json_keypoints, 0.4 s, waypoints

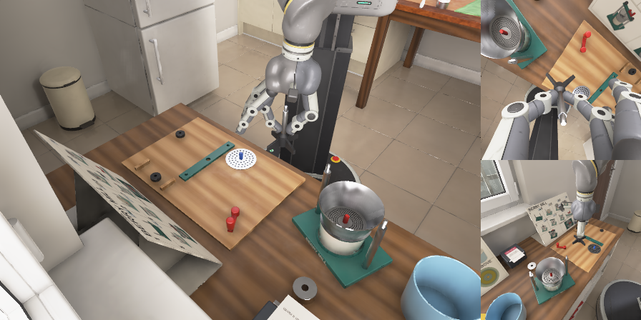R 550 -65 985, 0 -6 -100, 3 -100 6, 6, tips 0 -17 175, 30 96 176, 0 13 178, -30 94 176. Base. Camera 1193 -23 1461, -72 -16 -68, -22 98 -1
{"arm": {"points": [550.3, -57.9, 1104.5, 549.9, -51.8, 984.0, 550.8, -78.0, 985.5], "thumb": [0.0, -16.9, 175.3], "index": [30.3, 95.7, 176.2], "middle": [0.0, 12.7, 177.7], "ring": [-30.3, 94.2, 175.9]}, "base": [0.0, 0.0, 0.000]}

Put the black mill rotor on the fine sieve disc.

{"arm": {"points": [639.6, 72.2, 1136.8, 639.3, 75.8, 1016.4, 639.4, 55.8, 1017.5], "thumb": [0.0, -6.2, 170.7], "index": [30.3, 96.2, 175.7], "middle": [0.0, -3.6, 170.0], "ring": [-30.3, 94.3, 175.8]}, "base": [-0.1, 0.0, -0.001]}
